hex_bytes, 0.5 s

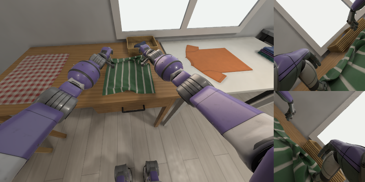R 43 414 646, -7 81 58, -40 -55 73, 52, tips 15 13 124, 21 80 125, 4 80 125, -13 81 122. L -201 413 619, -6 81 58, -15 57 -81, 52, tips 15 -13 124, 21 -81 125, 4 -80 125, -12 -81 121. Base. Head -6 54. Camera 1260, 0 81 59, 100 0 0

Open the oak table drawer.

7A27A246288E85B84675380080080080080080080080080080080080072684042170D85E819747800800800800800800800800800800800800800800800800800
